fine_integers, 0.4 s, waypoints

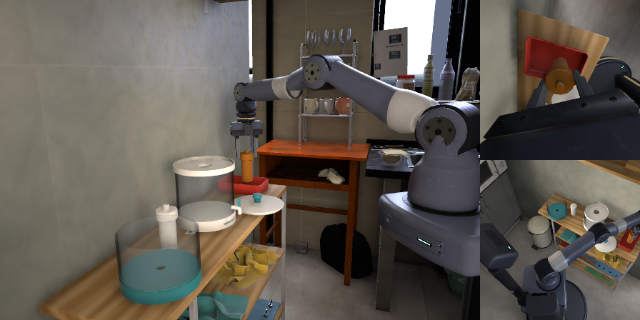R 355 -607 138, 0 1 -100, -100 7 0, 52. Camera 700 650 424, -24 -94 -23, -97 25 -2
35539,-60681,13785,-21331,22995,51,5199

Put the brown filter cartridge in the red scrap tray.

35558,-60666,10604,-21333,23003,22,4227
